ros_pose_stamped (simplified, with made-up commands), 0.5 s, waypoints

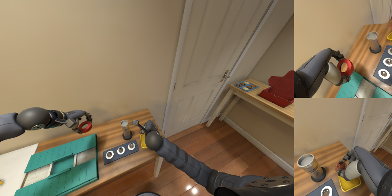R 469 -64 1016, 35 42 -84, 76 -65 0, 12, tips 15 28 124, 16 64 125, 7 45 63, -10 43 56, -22 42 51. L 493 240 1112, 0 0 -100, -93 38 0, 51, tips 15 -13 124, 24 -80 126, 6 -79 125, -10 -43 55, -22 -42 51. Base. Camera 133 -18 1563, 74 -16 -65, -21 -98 0
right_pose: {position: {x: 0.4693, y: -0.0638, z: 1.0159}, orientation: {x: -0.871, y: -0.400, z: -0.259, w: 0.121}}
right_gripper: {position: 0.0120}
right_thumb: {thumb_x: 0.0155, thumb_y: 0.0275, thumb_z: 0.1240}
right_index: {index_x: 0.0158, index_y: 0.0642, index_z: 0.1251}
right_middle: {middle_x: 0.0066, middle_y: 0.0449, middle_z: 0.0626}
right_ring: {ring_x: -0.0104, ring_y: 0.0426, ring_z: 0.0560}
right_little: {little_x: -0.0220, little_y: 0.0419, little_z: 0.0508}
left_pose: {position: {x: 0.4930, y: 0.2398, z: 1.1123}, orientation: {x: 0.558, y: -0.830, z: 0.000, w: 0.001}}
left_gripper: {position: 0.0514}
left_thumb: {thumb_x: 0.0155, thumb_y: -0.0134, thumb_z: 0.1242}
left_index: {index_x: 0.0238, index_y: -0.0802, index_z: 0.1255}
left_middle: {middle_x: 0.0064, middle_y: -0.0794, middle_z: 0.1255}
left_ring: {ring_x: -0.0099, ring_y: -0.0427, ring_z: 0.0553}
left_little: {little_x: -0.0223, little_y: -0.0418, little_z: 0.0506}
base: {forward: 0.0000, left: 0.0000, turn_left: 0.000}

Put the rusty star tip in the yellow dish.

right_pose: {position: {x: 0.4546, y: -0.0940, z: 0.9644}, orientation: {x: -0.865, y: -0.405, z: -0.267, w: 0.128}}
right_gripper: {position: 0.0000}
right_thumb: {thumb_x: 0.0171, thumb_y: 0.0383, thumb_z: 0.1211}
right_index: {index_x: 0.0162, index_y: 0.0545, index_z: 0.1231}
right_middle: {middle_x: 0.0066, middle_y: 0.0444, middle_z: 0.0635}
right_ring: {ring_x: -0.0097, ring_y: 0.0416, ring_z: 0.0568}
right_little: {little_x: -0.0216, little_y: 0.0418, little_z: 0.0507}
left_pose: {position: {x: 0.4929, y: 0.2398, z: 1.1123}, orientation: {x: 0.558, y: -0.830, z: 0.000, w: 0.001}}
left_gripper: {position: 0.0364}
left_thumb: {thumb_x: 0.0198, thumb_y: -0.0574, thumb_z: 0.1102}
left_index: {index_x: 0.0219, index_y: -0.0588, index_z: 0.1212}
left_middle: {middle_x: 0.0058, middle_y: -0.0583, middle_z: 0.1190}
left_ring: {ring_x: -0.0100, ring_y: -0.0425, ring_z: 0.0556}
left_little: {little_x: -0.0220, little_y: -0.0418, little_z: 0.0505}
base: {forward: -0.0002, left: 0.0000, turn_left: 0.000}
